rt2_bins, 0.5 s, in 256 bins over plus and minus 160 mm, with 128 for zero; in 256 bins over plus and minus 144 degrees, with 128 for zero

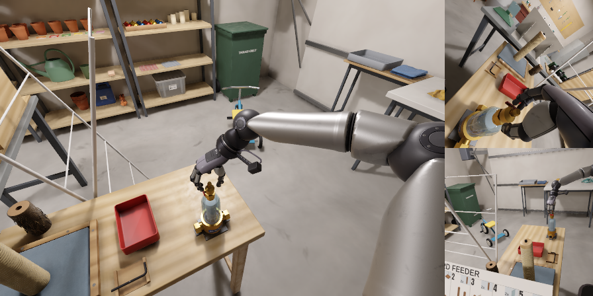R 477 -89 217, 0 -1 -100, 13 99 -1, 34, tips 13 16 105, 20 62 105, 5 63 105, -8 34 55. Base. Camera 132 -26 652, 73 -21 -66, -28 -96 0

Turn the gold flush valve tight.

0 128 128 128 128 127 179 147 128 128 128 128 128 128 128 128 128 128 128 128 128 128 128
